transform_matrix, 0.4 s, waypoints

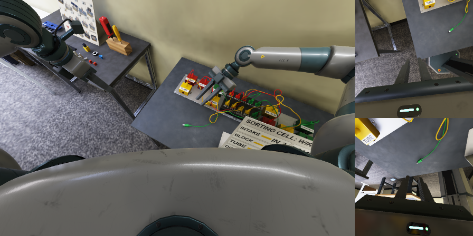R 443 -143 989, -30 60 -74, -90 -43 1, 32. L 445 275 1126, 16 -12 -98, -62 -78 0, 28. Base. Head -3 66. Camera 114 -3 1517, 41 -2 -91, -5 -100 0
right matrix: 0.313 -0.900 -0.302 0.443 -0.670 -0.435 0.602 -0.143 -0.673 0.014 -0.739 0.989; gripper: 0.032
left matrix: 0.765 -0.624 0.160 0.445 -0.612 -0.781 -0.124 0.275 0.202 -0.003 -0.979 1.126; gripper: 0.028
base: 0.000 0.000 0.000
head: -0.053 1.148

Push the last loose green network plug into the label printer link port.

right matrix: 0.142 -0.982 -0.127 0.374 -0.740 -0.190 0.645 -0.086 -0.657 0.002 -0.754 0.852
left matrix: 0.765 -0.624 0.160 0.445 -0.612 -0.781 -0.124 0.276 0.202 -0.003 -0.979 1.125
